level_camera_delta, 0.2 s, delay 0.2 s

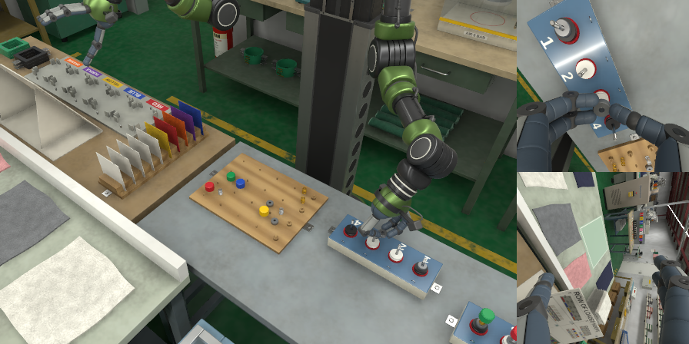R -480 495 993, -71 44 -55, -35 -90 -27, 126, tips 0 -75 146, 12 74 147, -12 74 147. L 279 808 624, 0 100 0, -92 0 -39, 12, tips 0 16 129, 12 -13 130, -12 -14 131. Base. Camera 897, -1 69 72, 100 1 0

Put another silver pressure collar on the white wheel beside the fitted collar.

R500500500i500500500m500500500 L540504482500498500497t500498499i500501500m500502499
